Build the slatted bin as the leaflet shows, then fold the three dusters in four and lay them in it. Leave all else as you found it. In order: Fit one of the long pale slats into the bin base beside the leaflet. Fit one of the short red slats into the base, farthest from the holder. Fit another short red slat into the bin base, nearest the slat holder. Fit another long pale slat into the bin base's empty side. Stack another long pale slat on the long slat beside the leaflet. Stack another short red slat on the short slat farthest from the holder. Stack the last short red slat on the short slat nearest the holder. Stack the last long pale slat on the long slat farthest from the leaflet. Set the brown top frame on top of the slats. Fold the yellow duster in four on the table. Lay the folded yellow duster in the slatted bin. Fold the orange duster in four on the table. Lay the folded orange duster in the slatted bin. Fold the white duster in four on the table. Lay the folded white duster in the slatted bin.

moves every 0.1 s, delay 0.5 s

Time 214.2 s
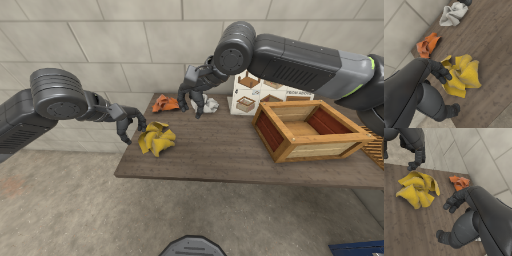C545 R497566338500600500428500570043t515518624i523576626m506576625r490541566l478539559e588530294 L450581326499600495466495406050t515485624i524420625m506421625r490460566l478461560e375562276 E503535

R472522527511515507500 L466489498502513499500
R472523528511516507500 L466489498502513499500
R472522528511516507500r500501500 L466489498502512500500
R472524528511516507500 L468490498502512500500
R471526527510513506500 L473491498502510500500
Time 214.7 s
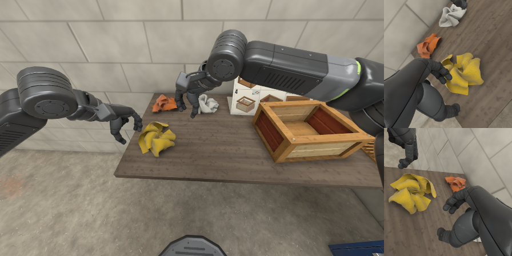C545 R492570344496600507436492577037t515522624i523573625m506574625r490540566l479539559e583532296 L443579326498600496458496409050t515485624i524420625m506421625r490460566l478461560e370561268 E503535

R471529525507510504500e461522509 L480493499501508499500
R471531523504506503500e461522507 L489495499
R473532521503504502500e463522504 L497498499500502500500
R478528516e469522503
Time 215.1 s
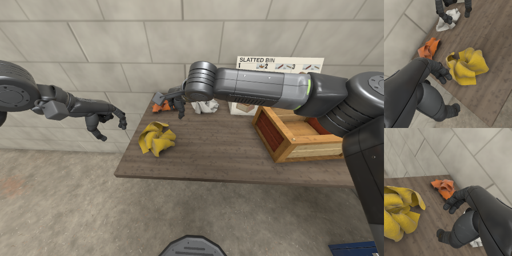C545 R481579356490597522455476586040t515519624i523575626m506574625r490540566l479539559e571539302 L429575326499600499443499418050t515485624i524420625m506421625r490460566l478461560e365558255 E503535

R484520512e477521501
R492510506e487515500
hold
hold
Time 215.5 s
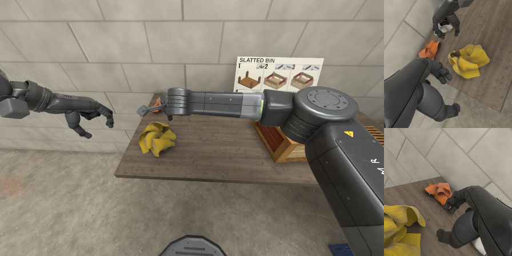C545 R469591366489594531467467589040t515519624i523575626m506574625r490540566l479539559e557547305 L422573326500600500436501423050t515485624i524420625m506421625r490460566l478461560e364557252 E503535

hold
hold
hold
R501499499 L501498499
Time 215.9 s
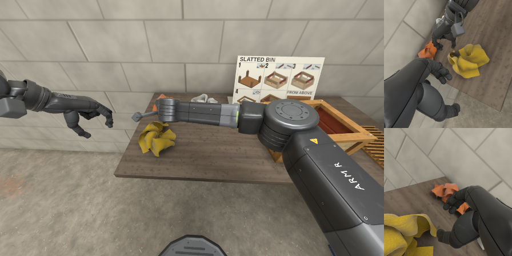C545 R463599371489594532468466589040t515519624i523575626m506574625r490540566l479539559e551553305 L423573326500600500435500424050t515485624i524420625m506421625r490460566l478461560e364557251 E503535

L502498499
hold
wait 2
R500502499
R500505500e498511500
